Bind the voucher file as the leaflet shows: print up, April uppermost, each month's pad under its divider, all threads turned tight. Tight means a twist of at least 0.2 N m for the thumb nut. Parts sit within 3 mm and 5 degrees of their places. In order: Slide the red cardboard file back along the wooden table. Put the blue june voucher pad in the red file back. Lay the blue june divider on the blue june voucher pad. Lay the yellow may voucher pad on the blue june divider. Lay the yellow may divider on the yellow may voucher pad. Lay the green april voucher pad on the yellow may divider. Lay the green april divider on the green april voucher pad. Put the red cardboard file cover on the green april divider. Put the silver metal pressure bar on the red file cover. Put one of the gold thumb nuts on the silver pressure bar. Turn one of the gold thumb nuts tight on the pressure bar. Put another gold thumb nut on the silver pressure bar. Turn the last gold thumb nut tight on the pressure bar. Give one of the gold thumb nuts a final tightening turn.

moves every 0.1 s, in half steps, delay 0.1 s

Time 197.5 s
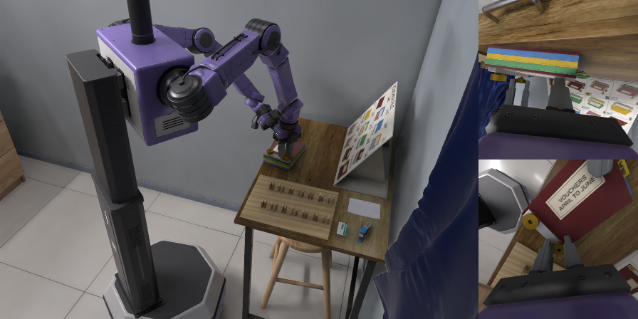C538 R550731563499600500588501547024e521603534 L555732593560549437573499569000e468641623

R503500499500502500500
hold
hold
R499500497500450500512
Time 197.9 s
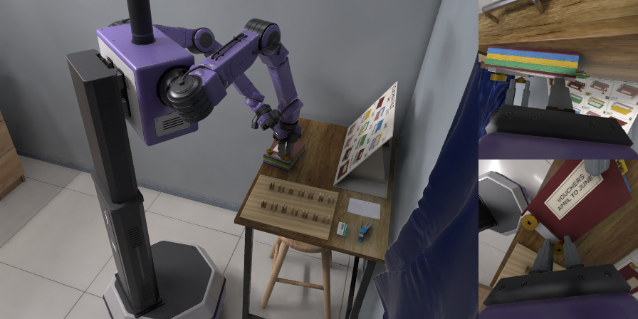C538 R550731563499600500589501545024e521603534 L555732593560549437573499569000e468641623

R496500495500402500500
R495502493500362500500
R496502491500348500500
R498502490500344500500e542502454
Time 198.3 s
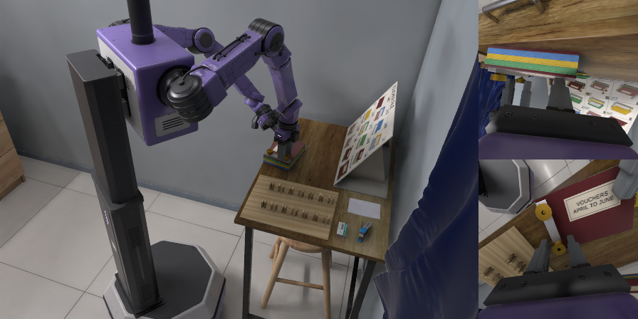C538 R550731563500600500555500583036e523603532 L555732593560549437573499569000e468641623

R500502491500342500500
R505502491500342500500
R506502492500342500500
R507502495499342502500
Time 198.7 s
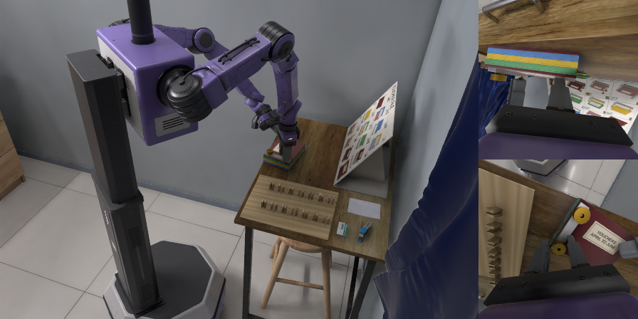C538 R550731561500600500471500596036e529603525 L555732593560549437573499569000e468641623

R508502498499342502500
R511500501500344500500
R511500501500344500500e540532442
R509500505500342500500e536534444
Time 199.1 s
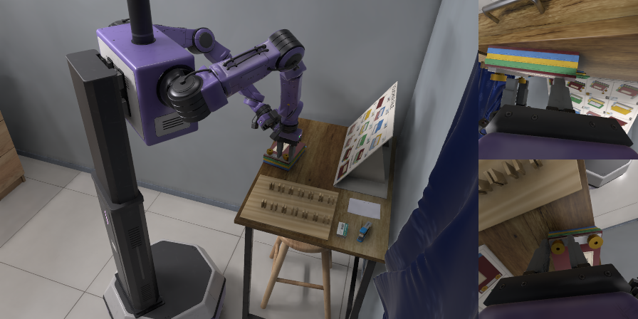C538 R551731560500600500408500538036e536606517 L555732593560549437573499569000e468641623

R507502504500342500500
R506502506500342500500
R502502505502342501500
R502502505502342501500e520536458
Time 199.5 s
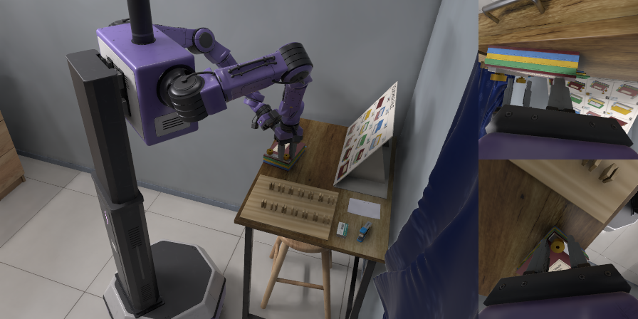C538 R552731561500600500412500453036e541612508 L555732593560549437573499569000e468641623

R500500504500342500500
R501502503500342500500e515536463
R501500503500342500500
R502502501500342500500
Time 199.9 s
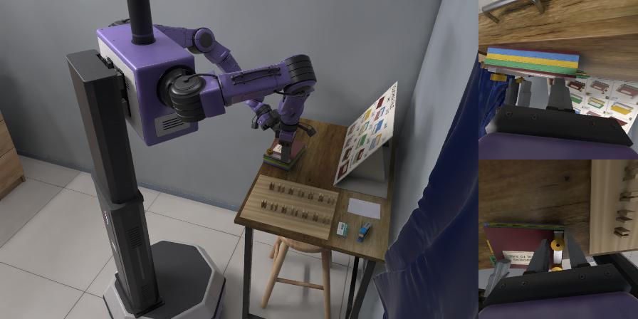C538 R551731561500600500480500402036e544617502 L555732593560549437573499569000e468641623

R502502501500342500500e510534469
R502502501500342500500
R502502501500342500500
R502502501502342501500e506528476
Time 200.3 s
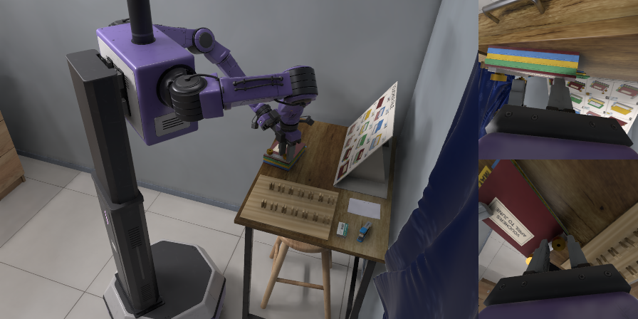C538 R551731561500600500563500422036e545622497 L555732593560549437573499569000e468641623

R502502501501350503500
R502502501499392502500
R502500501500438500500
hold
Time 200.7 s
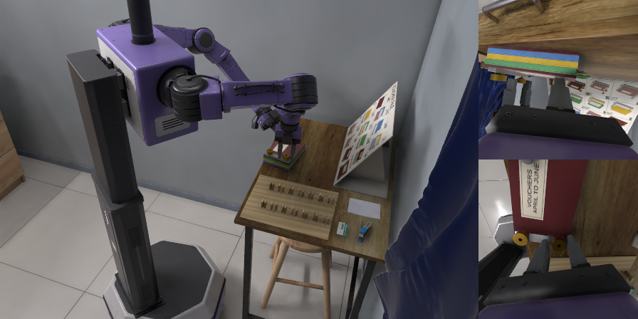C538 R551731561500600500599500486036e546626494 L555732593560549437573499569000e468641623

hold
hold
hold
R502502501500550500464e500498504
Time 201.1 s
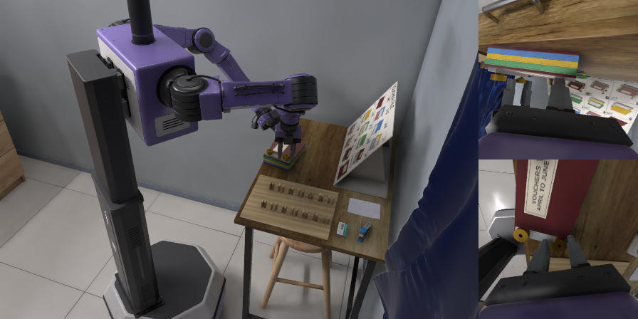C538 R551731561500600500600500493036e546626494 L555732593560549437573499569000e468641623

R502502501500600500500
R502502501500638500500e498484512
R502502501500652500500
R502502501499656502500
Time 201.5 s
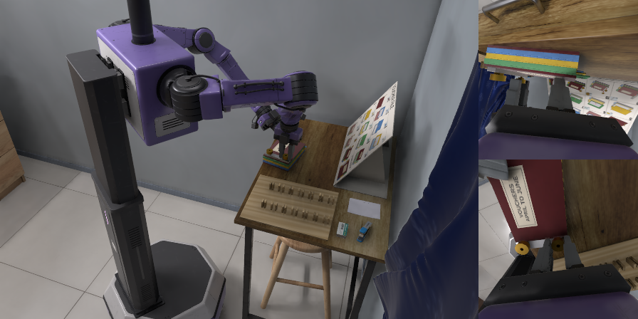C538 R551731561500600500583500444024e546625495 L555732593560549437573499569000e468641623

R502502501500658500500
R502502501500660500500e492470528
R502502501500660500500
R502502501500660500500
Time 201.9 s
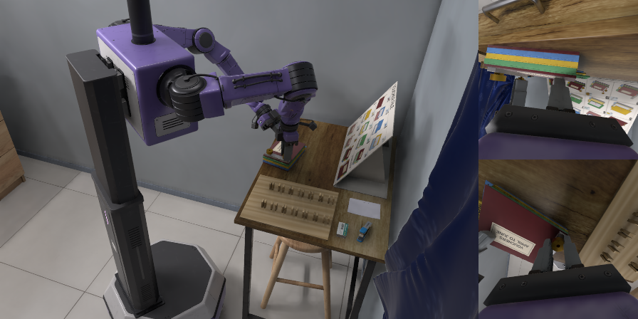C538 R551731561500600500521500402024e545620499 L555732593560549437573499569000e468641623

R502502501500660500500e487470534
R502502501500660500500
R502502501500658500500
R502502501500658500500e480470542
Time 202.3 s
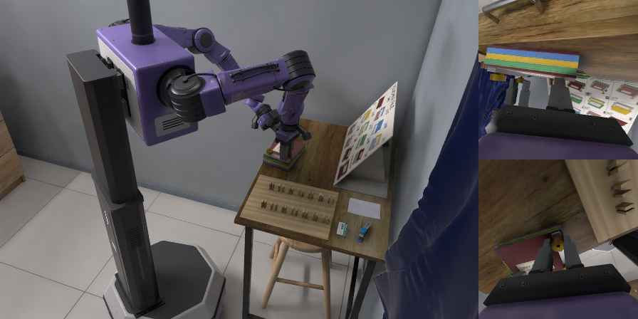C538 R551731561500600501429500430024e543615504 L555732593560549437573499569000e468641623

R502502501497658501500
R502502501497660501500
R504502502497660501500
R504502500500660500500
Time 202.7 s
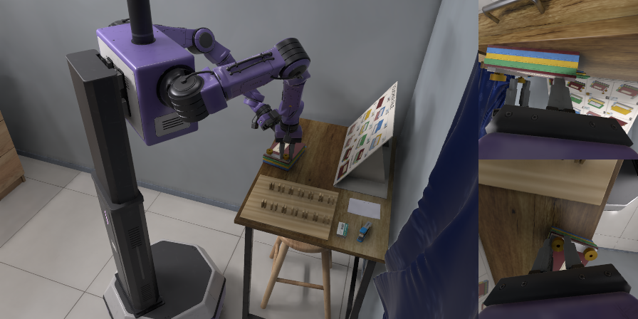C538 R551731561500600500401500510024e539610511 L555732593560549437573499569000e468641623

R504502500500658500500e467474546
R504502500498658499500
R504502500498658499500
R504502500498658499500e465488545
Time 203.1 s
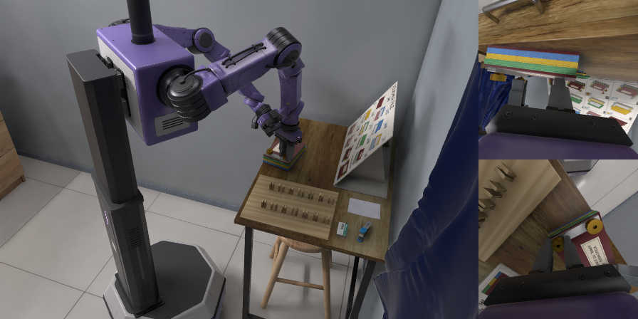C538 R551731561499600500445500583024e534606519 L555732593560549437573499569000e468641623

R504502500498658499500
R504500500498658499500
R504500500498660499500
R504500500498660499500
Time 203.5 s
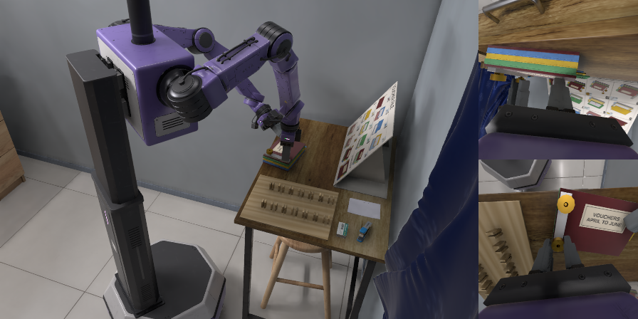C538 R551731561499600501530500596024e528604526 L555732593560549437573499569000e468641623

R504500500498658499500
R504500500498658499500e462498537
R504500500498658499500
R504500500498658499500
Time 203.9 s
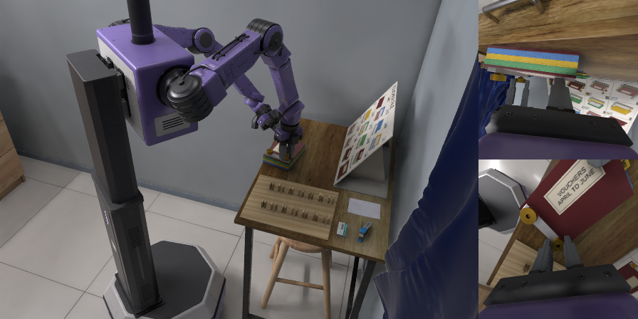C538 R551731561499600501593500537024e522603533 L555732593560549437573499569000e468641623

R504500500498650499500
R504500500498610499500
hold
hold
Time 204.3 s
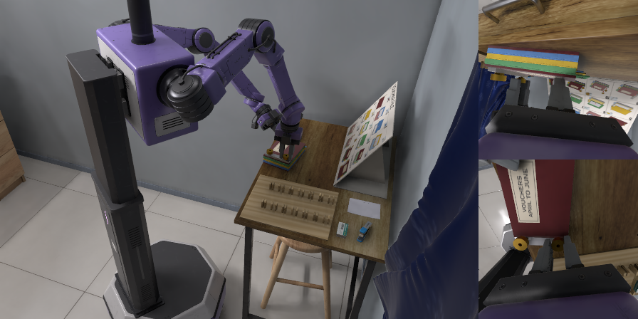C538 R551731561500600500593500463024e517604538 L555732593560549437573499569000e468641623

hold
hold
hold
R502500501500452500512
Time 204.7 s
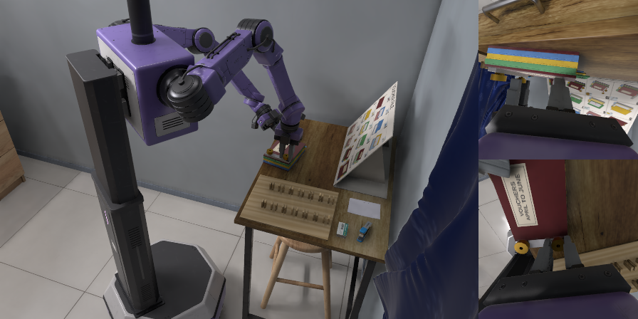C538 R551731561500600500591500458024e516604538 L555732593560549437573499569000e468641623

R502500501500404500500
R502500501500366500500
R502502501500352500500e536496467
R502502501500348500500
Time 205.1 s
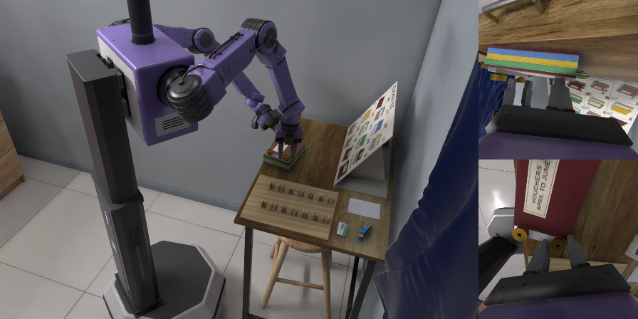C538 R551731561500600500600500506036e518603536 L555732593560549437573499569000e468641623

R502502501500346500500
R502502501500346500500
R500502500500346500500e538504462
R499502502499348502500
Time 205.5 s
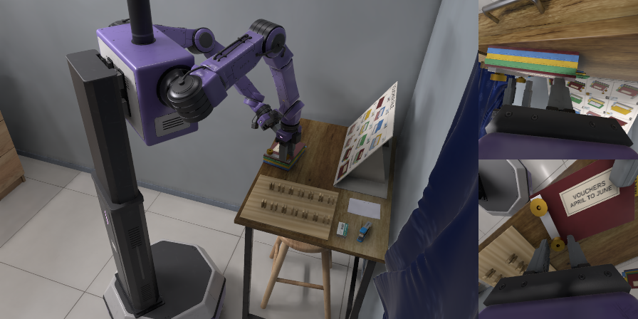C538 R551731561500600500561500580036e524603531 L555732593560549437573499569000e468641623

R502502501499348502500
R502502501500348500500
R502502501500346500500
R502500501500346500500e537516452
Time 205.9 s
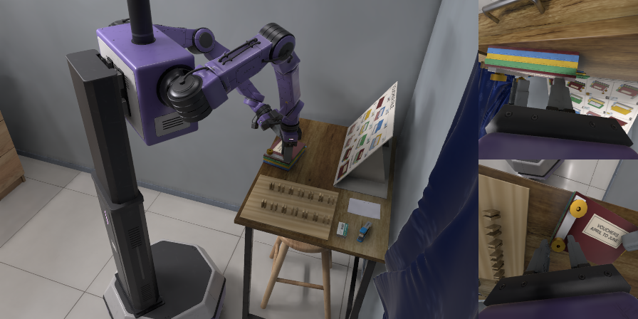C538 R551731561500600500490500600036e530604525 L555732593560549437573499569000e468641623

R502500501500346500500
R502502501500348500500
R502502501500348500500
R502502501500348500500
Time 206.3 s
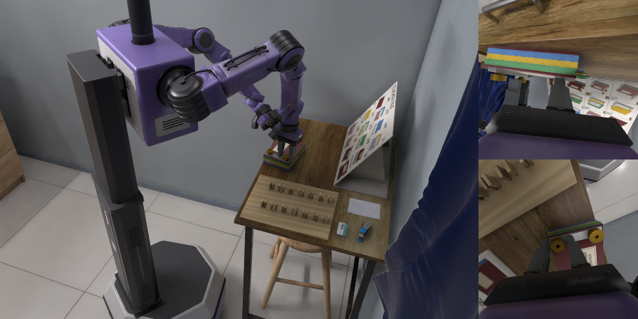C538 R551731561500600500413500549036e536607517 L555732593560549437573499569000e468641623

R501502503499346502500e532534449
R501500503499346502500
R502502501500346500500
R504500500502348501500
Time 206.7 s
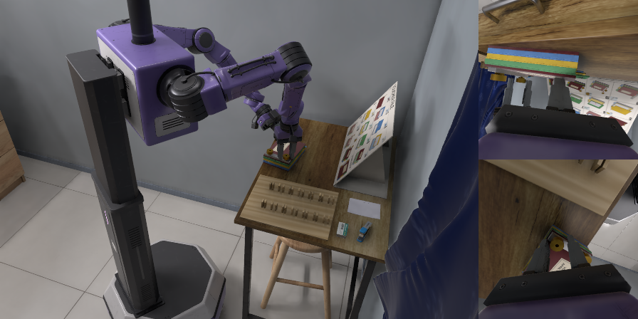C538 R551731561500600500406500466036e540612509 L555732593560549437573499569000e468641623

R502502501502348501500e519534460
R502502501500346500500
R502502501500346500500
R502502501500346500500e511530467
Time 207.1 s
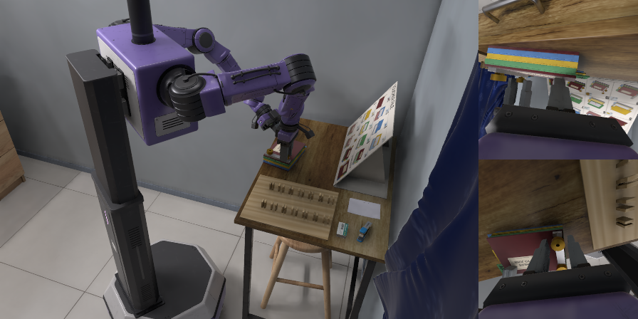C538 R551731561500600500464500407036e543617503 L555732593560549437573499569000e468641623

R502500501502346501500
R502500501502346501500
R502500501502354501500e508530472
R502502501500394500500
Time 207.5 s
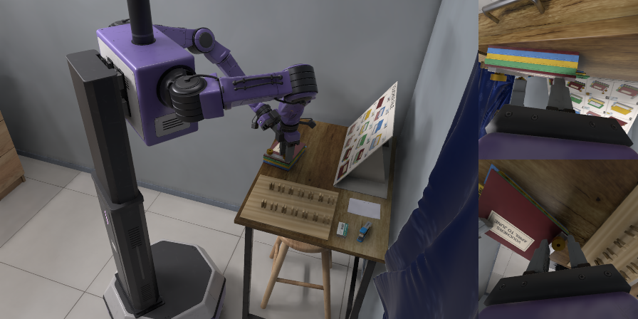C538 R551731561500600500547500412036e545621498 L555732593560549437573499569000e468641623

R502502501500440500500
hold
hold
hold
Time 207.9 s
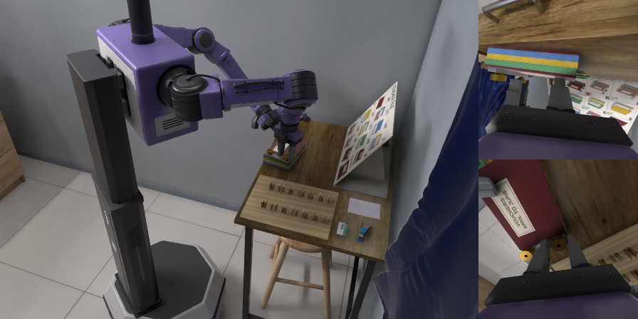C538 R551731561500600500575500434036e546624496 L555732593560549437573499569000e468641623

hold
R502502501500548500464
R502502501500594500500e497486514
R502502501500632500500
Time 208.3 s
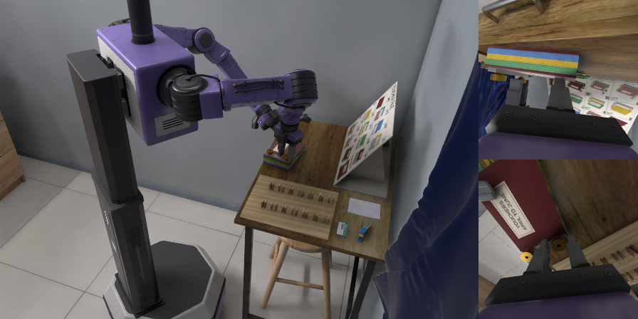C538 R552731561500600500567500426025e546624496 L555732593560549437573499569000e468641623

R501502503500646500500
R502502501500650500500e492474528
R502502501500650500500
R502502501500652500500
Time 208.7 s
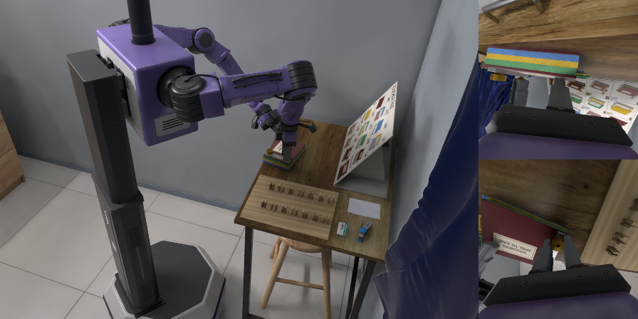C538 R551731561500600500494500400024e545620500 L555732593560549437573499569000e468641623

R502502501500652500500e487470534
R502502501499652502500
R502502501499652502500
R502502501499652502500e478468541
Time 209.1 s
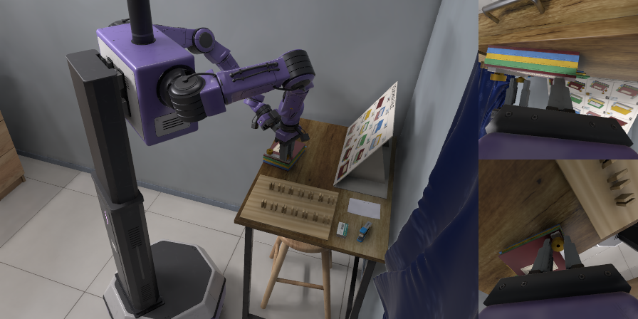C538 R551731561500600501422501438024e543615505 L555732593560549437573499569000e468641623

R502502501497652501500
R502502501497652501500e475472543
R503502499498652499500
R503500499498652499500
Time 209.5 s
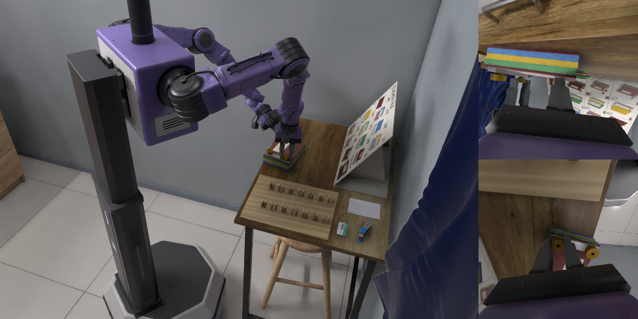C538 R551731561500600500402500517024e539610512 L555732593560549437573499569000e468641623

R503500499500652500500
R503500499498652499500e468482544
R503500499498650499500
R503500499498650499500
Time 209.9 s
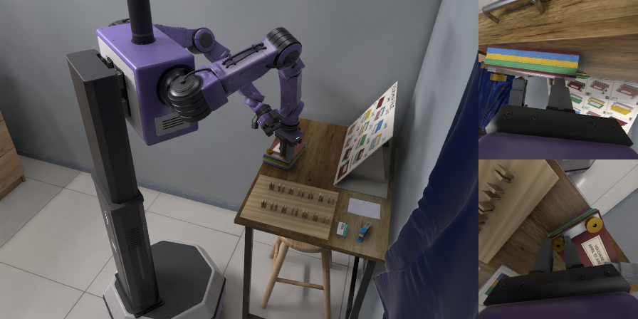C538 R551731561500600500448500585024e534606519 L555732593560549437573499569000e468641623

R502500501498650499500
R502500501498652499500
R502500501498652499500
R502500501498652499500
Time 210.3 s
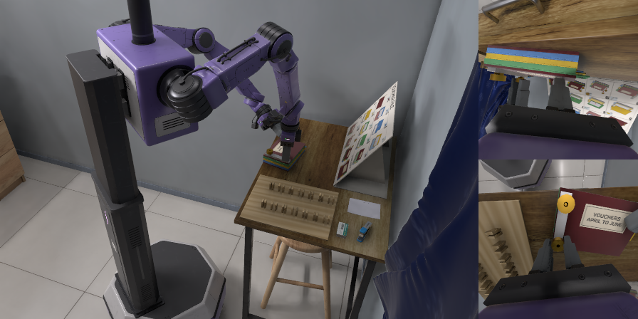C538 R551731561500600500529500596024e528604526 L555732593560549437573499569000e468641623

R504500500498650499500e466496534
R504500500498650499500
R504500500498650499500
R504500500498652499500
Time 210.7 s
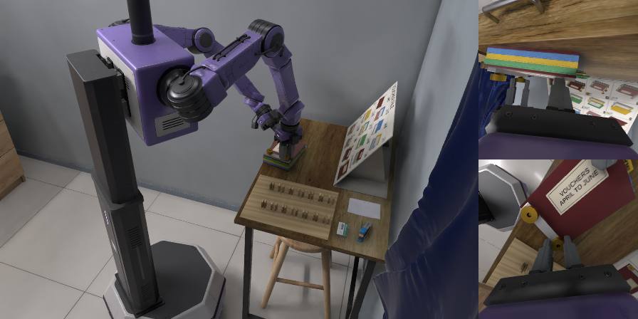C538 R551732561499600500591500542024e523603532 L555732593560549437573499569000e468641623

R504500502498644499500
R504500502498604499500
R504500502501558498500
hold
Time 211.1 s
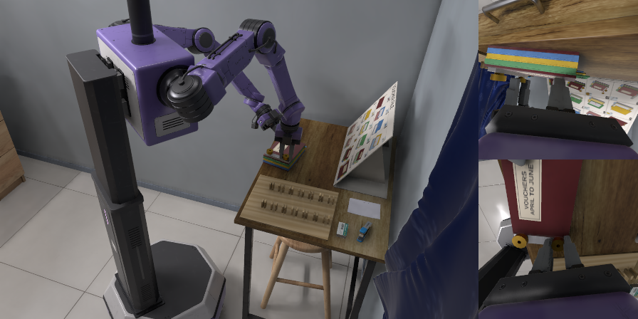C538 R551732561499600500597501476024e517604537 L555732593560549437573499569000e468641623

hold
hold
hold
R504500502500452500512
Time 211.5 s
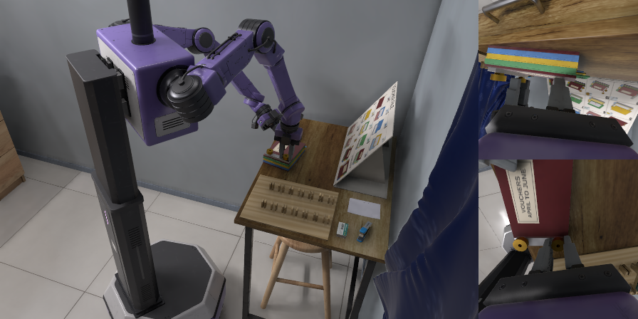C538 R551732561500600500594500466024e517604538 L555732593560549437573499569000e468641623

R504500502500404500500
R502502501500366500500e534496470
R503502499500354500500
R500502500500348500500
